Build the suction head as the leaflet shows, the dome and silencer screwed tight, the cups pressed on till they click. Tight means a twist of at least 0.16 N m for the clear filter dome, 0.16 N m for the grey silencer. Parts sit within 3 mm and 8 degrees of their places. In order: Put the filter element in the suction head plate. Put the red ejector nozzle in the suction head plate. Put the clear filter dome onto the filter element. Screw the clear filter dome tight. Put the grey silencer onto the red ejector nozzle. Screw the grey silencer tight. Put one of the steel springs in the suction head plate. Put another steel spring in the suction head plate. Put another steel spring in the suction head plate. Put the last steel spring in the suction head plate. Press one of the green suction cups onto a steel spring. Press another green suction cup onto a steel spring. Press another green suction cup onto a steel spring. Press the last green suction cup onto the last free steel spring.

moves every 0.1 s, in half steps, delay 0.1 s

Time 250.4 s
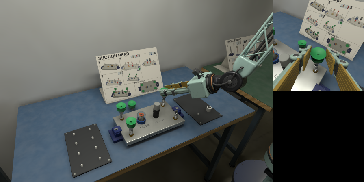C536 R541636447431550552561501579047e651487402

R500514500
R500514500
R500514500
R500512500
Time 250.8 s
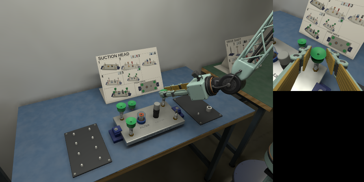C536 R541639447431550552561501579047e648490402

R500512500
R500514500
R500520500
R500524500
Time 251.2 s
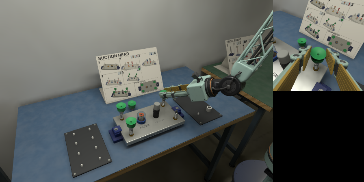C536 R541640447431549553561501579047e646491402

R500526500
hold
hold
R500510500
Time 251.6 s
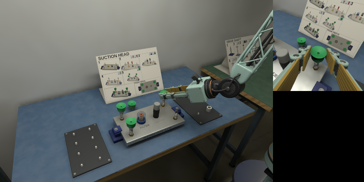C536 R541642447431549554562500579047e645492401

R500504500
hold
hold
R500500500500500500500
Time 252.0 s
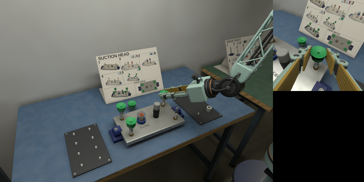C536 R541642447431550553561501579047e646491402

hold
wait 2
R500500500500500500519
hold
hold
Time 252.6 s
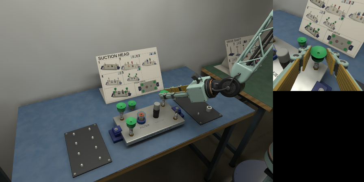C536 R541642447431550553561501579053e646491402

hold
R502494498
R507478495500500498500
R510458490
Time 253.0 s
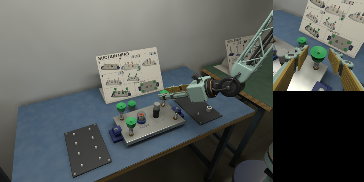C536 R542641446431550553561501579066e646491402

R507436484498502498500
R489436484497508496500
R457460488495518495500
R425492492494526491500
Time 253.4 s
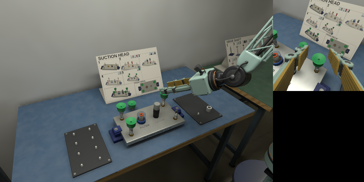C536 R541629444434552554564501577066e657484399

R414514496492530491500
R416524495493530493500
R413534500491532494500
R407540503491534494500
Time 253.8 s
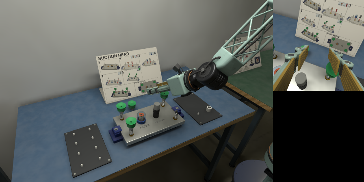C536 R524632443451560564579500561066e646491395

R405544503489534494500
R405548503489532496500
R419554511491526498500
R432562519496516501500
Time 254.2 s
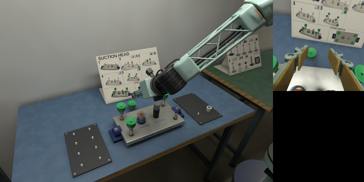C536 R504641443472568568592499539066e624509393

R456556525501506504500
R478546522
R495528517
R499510508501498504500
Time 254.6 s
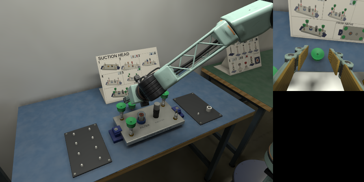C536 R496653448477569569594499533066e610524394

hold
hold
R500502502
R497510507
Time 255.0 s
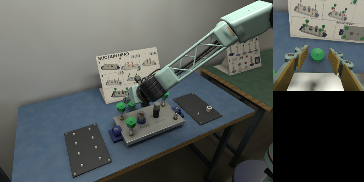C536 R496653448476569569594500533066e611523395

R496520511
R495530515
R495532515
R496526513
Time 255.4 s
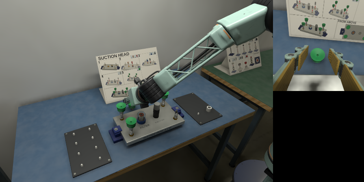C536 R495657451476569569594500533066e609526396

R498518509
R499508504
hold
hold
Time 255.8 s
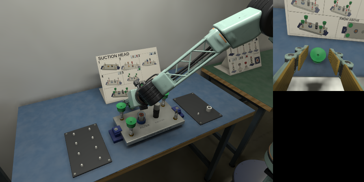C536 R495661452476569569594500533066e607528397

R500500500500498500468
hold
R500498500500500500500
hold
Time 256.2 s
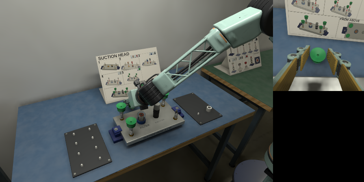C536 R495661452475569568594500534049e607528397

R500500500
hold
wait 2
R500480500
R504456497
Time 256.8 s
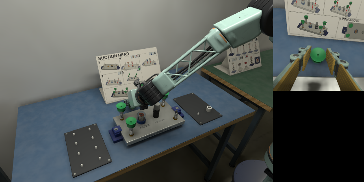C536 R495661452475569568594500534048e607528397

R522434488500496500500
R541424478500492500500
R560424471500486500500
R570430463500482498500
